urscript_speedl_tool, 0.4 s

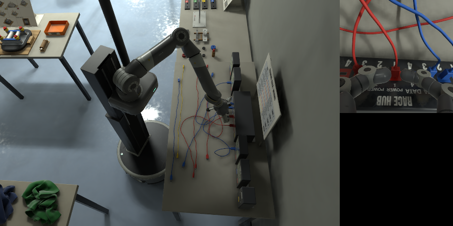R 283 1442 822, 44 90 0, 5 -2 100, 14, tips 0 -21 158, 30 126 156, 0 16 161, -30 126 156. Base. Camera 1507, -7 86 51, 100 8 0

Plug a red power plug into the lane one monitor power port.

speedl(in_tool([0.036, 0.095, -0.105, -0.26, 0.02, -0.42]), a=5)
rq_move(218)
set_thumb([0.000, 0.000, 0.000])
set_index([0.000, 0.000, 0.000])
set_middle([0.000, 0.006, -0.003])
set_ring([0.000, 0.000, 0.000])
set_base([0.000, 0.000, 0.000])
